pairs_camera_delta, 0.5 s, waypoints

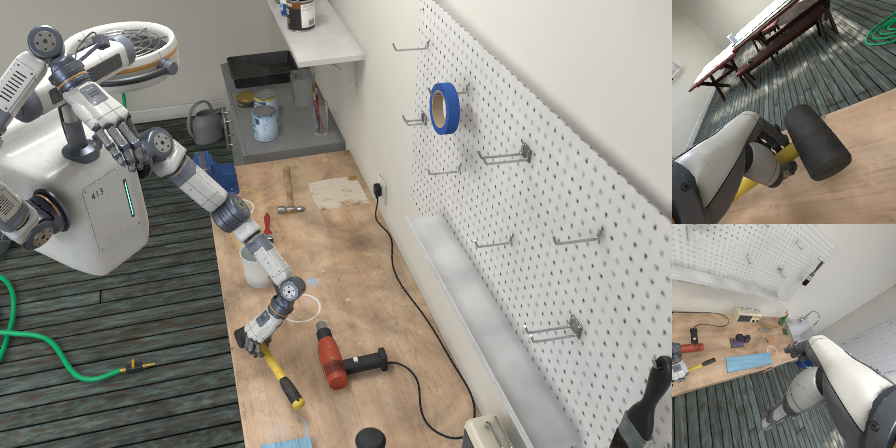R -405 -135 1265, 2 80 60, 85 30 -43, 96, tips 15 -12 123, 21 106 124, 4 106 125, -13 107 122, -28 104 102. L -215 345 1910, 0 76 64, 89 -29 34, 14, tips 16 -29 124, 22 -58 125, 4 -57 125, -12 -60 121, -27 -55 109. Camera 1481, -3 -80 -60

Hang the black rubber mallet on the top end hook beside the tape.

R: position x=+0 y=-3 z=-3 | L: position x=+0 y=-4 z=-4 rotation rx=+0.1 ry=+0.0 rz=+0.1 grip=-14 thumb thumb_x=+0 thumb_y=-22 thumb_z=-7 index index_x=-1 index_y=+12 index_z=-5 middle middle_x=+0 middle_y=+7 middle_z=-3 ring ring_x=+0 ring_y=+0 ring_z=+0 little little_x=+0 little_y=+1 little_z=+0
